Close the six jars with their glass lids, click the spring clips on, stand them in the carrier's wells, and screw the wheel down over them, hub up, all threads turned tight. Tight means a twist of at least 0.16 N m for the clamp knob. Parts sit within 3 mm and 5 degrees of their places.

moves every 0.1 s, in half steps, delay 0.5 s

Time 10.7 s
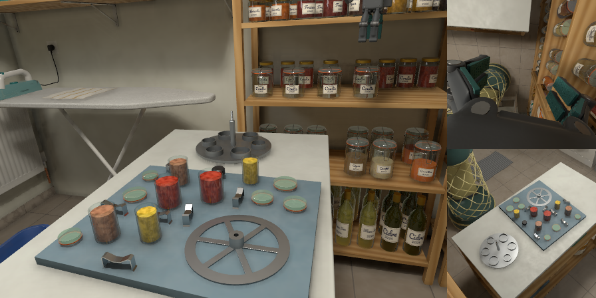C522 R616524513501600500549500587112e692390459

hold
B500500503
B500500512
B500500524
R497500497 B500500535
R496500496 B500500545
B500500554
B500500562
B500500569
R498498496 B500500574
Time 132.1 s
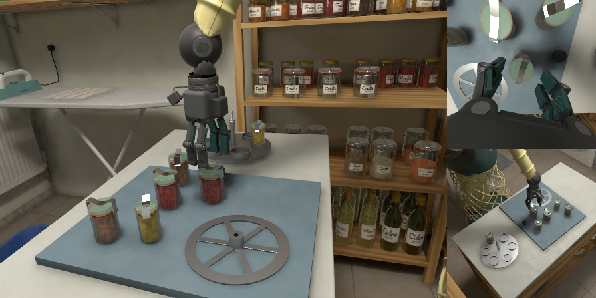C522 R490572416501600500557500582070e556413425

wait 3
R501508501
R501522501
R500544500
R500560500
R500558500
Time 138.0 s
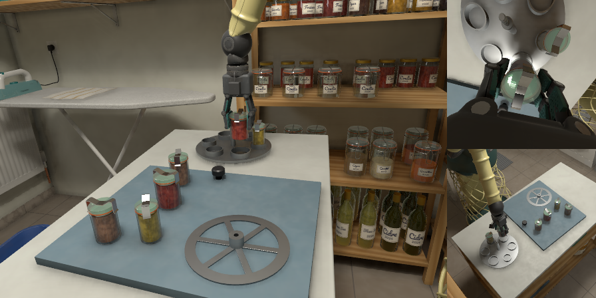C522 R510575485500600500596500470057e561414452

R500536500
R500546500
R500540500
R500526500
R501518499
R501516499
R500512500
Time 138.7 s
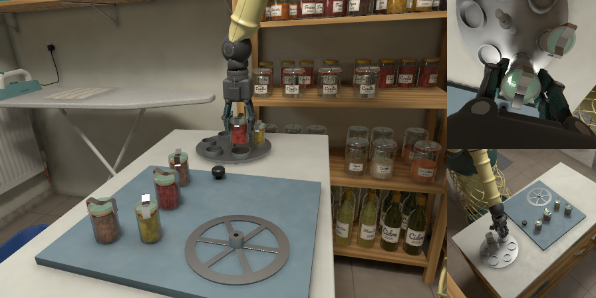C522 R511582485500600500596500471057e557419454

R500506500
R501504499
hold
hold
R501508499500500500510
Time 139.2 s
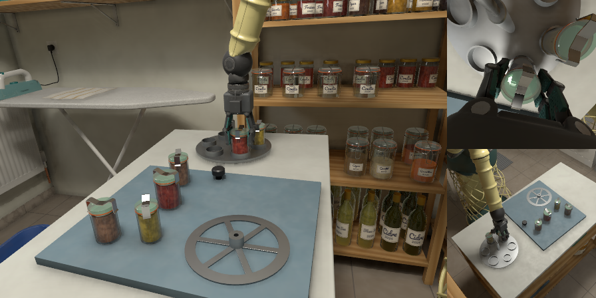C522 R511589486500600500596500471057e554423456

hold
hold
hold
R501494499
R501492499
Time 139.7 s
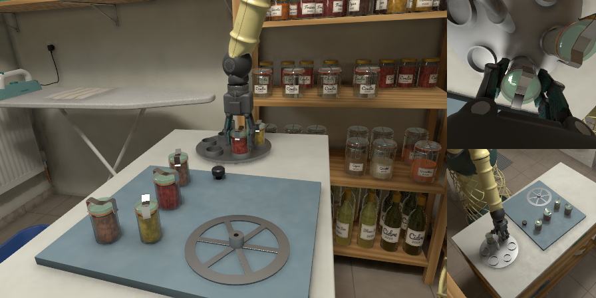C522 R511590486500600500596500471060e554423456

R500482500
R500470500
R500452497
R498434496
R495424490500496500500
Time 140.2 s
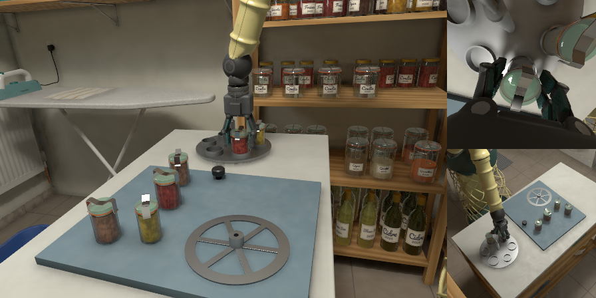C522 R511590485500600500596500471067e554423456

R490422481500490500500
R481430470500484500504
R473444458501480499500
R466464445501474499500e511482470
R458480433500468500500e500494479
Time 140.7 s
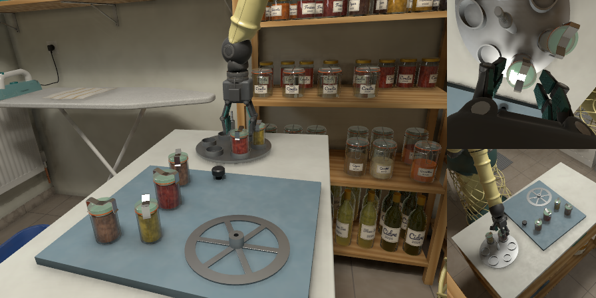C522 R510575485500600500596500472067e561414451

R453494429500466500500
R452504425500464500500
R453508421499462499500
R452508422500462500500
R450508424499462501500
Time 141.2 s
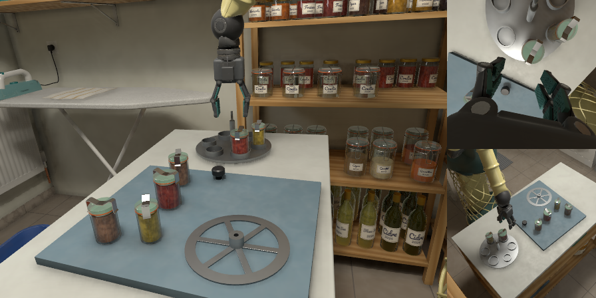C522 R502562472500600500600500493071e566407442

R452508422499462501500
R453508423499464501500
R452508425500464500500
R453510423500464500500
R452508422499462501500e475524489
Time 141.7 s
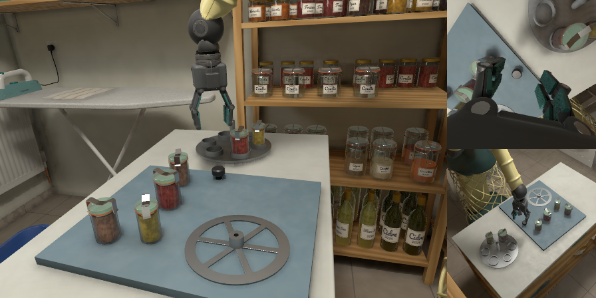C522 R489564451500600501596500529071e559411434

R453510426499464501500
R456510432499466501500
R463512440500470500500
R469512451500476500500
R478514462499484501500
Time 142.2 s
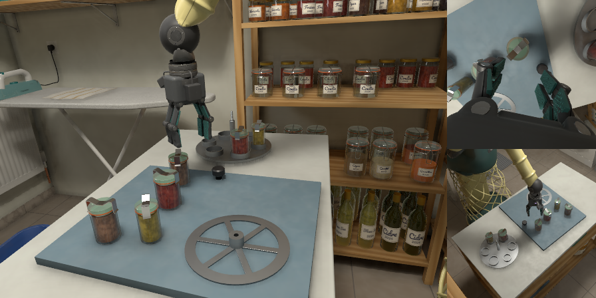C522 R475567430500600501579499561071e552417427

R484512475499490501500
R492508485499492501500
R497506495
hold
R500500500
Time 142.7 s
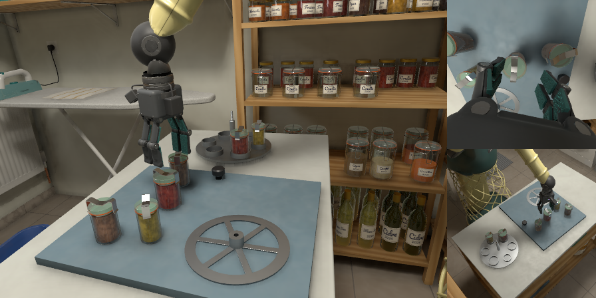C522 R466570415500600500562500579071e546423423

hold
hold
hold
hold
hold
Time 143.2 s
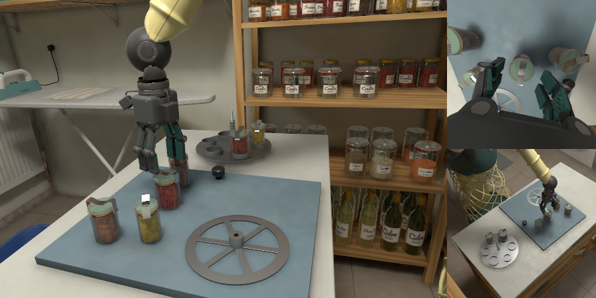C522 R464572413500600500559500581071e545425423

R501508501
R501522501
R500544503
R499560501
R500560500
R501546499
R501526499
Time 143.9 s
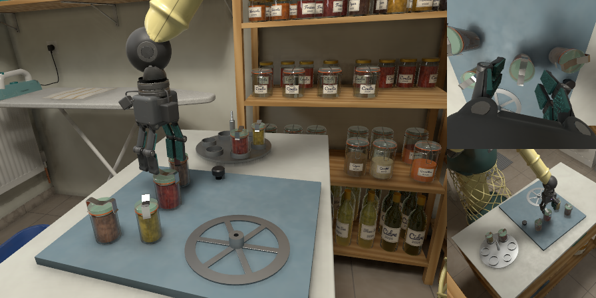C522 R465573413500600500559500581071e544426423

R501512499
R500506500
hold
hold
R501498499500500500477
